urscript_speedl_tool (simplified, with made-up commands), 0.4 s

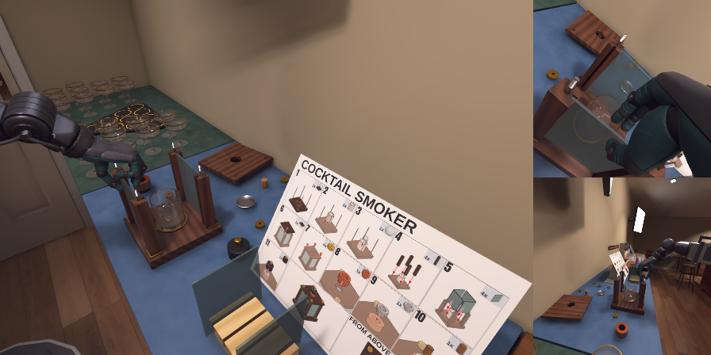R -330 402 578, 2 100 0, 75 -1 67, 19, tips 15 31 121, 24 66 123, 6 65 123, -9 31 78, -18 32 70. Base. Camera 1457, -1 56 83, 100 2 0

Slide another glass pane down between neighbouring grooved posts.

speedl(in_tool([-0.109, 0.008, -0.137, 0.00, -0.01, 0.33]), a=5)
rq_move(198)
set_thumb([0.000, -0.018, 0.005])
set_index([0.000, 0.003, 0.000])
set_middle([0.000, 0.009, 0.001])
set_ring([0.000, 0.003, 0.005])
set_little([-0.003, 0.000, 0.008])
set_base([0.000, 0.000, 0.000])
